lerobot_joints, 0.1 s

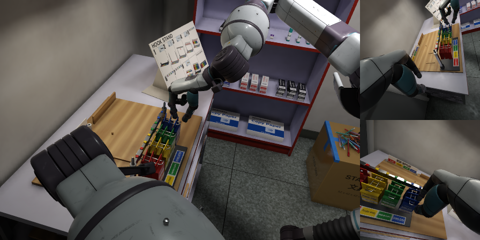R joints 141 45 -115 132 53 -76 105, 644 -95 193, 10 5 -99, 98 -16 9, 8, tips 20 33 154, 25 67 155, 9 56 79. L joints 134 69 -101 103 112 -59 -26, 711 332 252, 0 0 -100, -57 82 0, 11, tips 21 -36 153, 23 -81 155, 9 -54 93. Torso joints 421. Base. Camera 482 660 756, 16 -78 -60, -96 -26 8
{"right_j1.pos": 141.2, "right_j2.pos": 44.7, "right_j3.pos": -115.0, "right_j4.pos": 132.0, "right_j5.pos": 52.6, "right_j6.pos": -76.0, "right_j7.pos": 105.2, "right_grip.pos": 7, "right_thumb_x.pos": 19.8, "right_thumb_y.pos": 33.1, "right_thumb_z.pos": 154.0, "right_index_x.pos": 25.2, "right_index_y.pos": 67.5, "right_index_z.pos": 155.0, "right_middle_x.pos": 8.9, "right_middle_y.pos": 55.5, "right_middle_z.pos": 79.0, "left_j1.pos": 134.4, "left_j2.pos": 69.5, "left_j3.pos": -100.8, "left_j4.pos": 102.5, "left_j5.pos": 111.6, "left_j6.pos": -58.6, "left_j7.pos": -26.3, "left_grip.pos": 10, "left_thumb_x.pos": 21.5, "left_thumb_y.pos": -35.8, "left_thumb_z.pos": 153.4, "left_index_x.pos": 23.3, "left_index_y.pos": -80.6, "left_index_z.pos": 155.1, "left_middle_x.pos": 9.0, "left_middle_y.pos": -54.4, "left_middle_z.pos": 92.5, "t1.pos": 420.8, "forward.pos": 0.0, "left.pos": 0.0, "turn_left.pos": 0.0}

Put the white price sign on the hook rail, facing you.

{"right_j1.pos": 142.6, "right_j2.pos": 44.9, "right_j3.pos": -114.3, "right_j4.pos": 131.9, "right_j5.pos": 54.6, "right_j6.pos": -76.1, "right_j7.pos": 104.1, "right_grip.pos": 6, "right_thumb_x.pos": 19.8, "right_thumb_y.pos": 34.1, "right_thumb_z.pos": 153.0, "right_index_x.pos": 24.7, "right_index_y.pos": 66.8, "right_index_z.pos": 154.8, "right_middle_x.pos": 9.0, "right_middle_y.pos": 54.7, "right_middle_z.pos": 79.6, "left_j1.pos": 134.3, "left_j2.pos": 69.5, "left_j3.pos": -100.9, "left_j4.pos": 102.5, "left_j5.pos": 111.6, "left_j6.pos": -58.6, "left_j7.pos": -26.3, "left_grip.pos": 10, "left_thumb_x.pos": 21.6, "left_thumb_y.pos": -35.3, "left_thumb_z.pos": 153.0, "left_index_x.pos": 23.2, "left_index_y.pos": -80.5, "left_index_z.pos": 155.1, "left_middle_x.pos": 8.9, "left_middle_y.pos": -54.4, "left_middle_z.pos": 92.6, "t1.pos": 421.3, "forward.pos": 0.0, "left.pos": -0.2, "turn_left.pos": 0.0}
